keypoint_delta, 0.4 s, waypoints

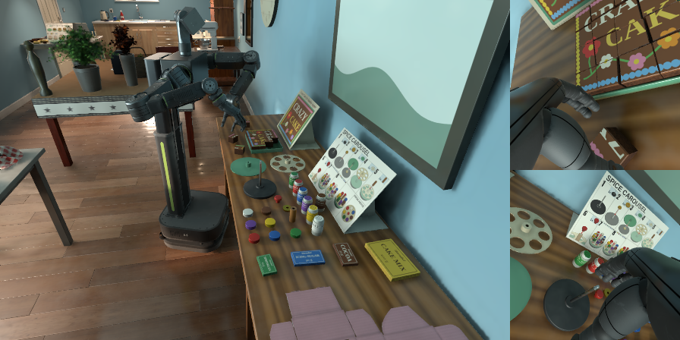R -90 517 1213, 0 100 0, 99 0 -15, 81, tips 13 -10 103, 18 89 104, 3 90 105, -11 90 102, -24 88 86. L -96 717 1621, -28 96 -9, -69 -26 -68, 63, tips 13 -1 105, 20 -77 105, 6 -77 105, -9 -33 55, -18 -33 50. Base. Camera 806, 1 53 85, 100 -2 0

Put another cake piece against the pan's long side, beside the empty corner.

R500500500t500500500 L481521513495499507473494516t500500500i500500500m500500500r500500500l501500499 B500500500
